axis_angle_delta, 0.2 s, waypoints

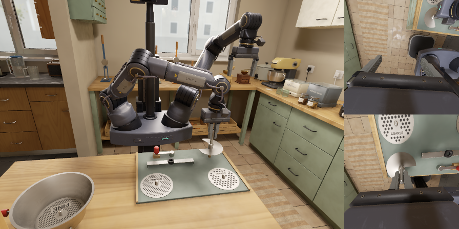R 385 228 981, 0 0 -100, -3 -100 0, 11. L 228 410 1219, 0 0 -100, 0 -100 0, 110. Base. Camera 1016 -103 1370, -89 21 -40, 21 98 4

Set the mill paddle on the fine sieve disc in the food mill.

right position: 1.2 -2.9 3.7; rotation: -0.12 0.11 0.99 0.5; gripper: 0.0
left position: 0.0 0.0 0.0; rotation: 0.90 -0.43 0.05 0.1
base: 0.0 0.0 0.0
